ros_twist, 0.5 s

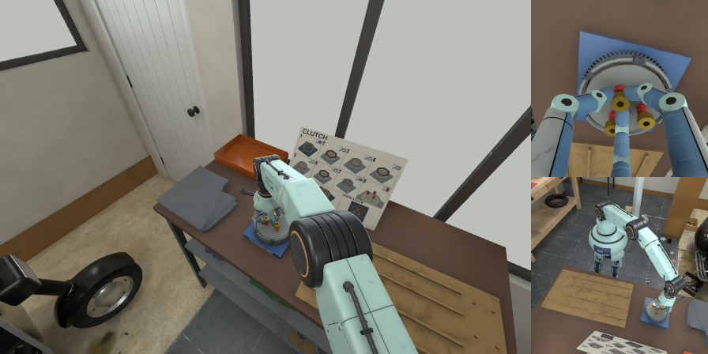R 444 528 84, -1 1 -100, 96 -29 -1, 17, tips 0 -16 146, 16 6 146, -12 11 146. Base. Camera 36 256 776, 59 40 -70, 56 -83 0

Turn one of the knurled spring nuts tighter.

twist: {linear: {x: 0.000, y: -0.001, z: 0.000}, angular: {x: 0.00, y: 0.00, z: -1.13}}
gripper: {position: 0.002}
thumb: {thumb_x: 0.000, thumb_y: 0.000, thumb_z: 0.000}
index: {index_x: -0.001, index_y: 0.003, index_z: 0.001}
middle: {middle_x: -0.006, middle_y: -0.007, middle_z: 0.001}
cmd_vel: {linear: {x: 0.000, y: 0.000}, angular: {z: 0.000}}
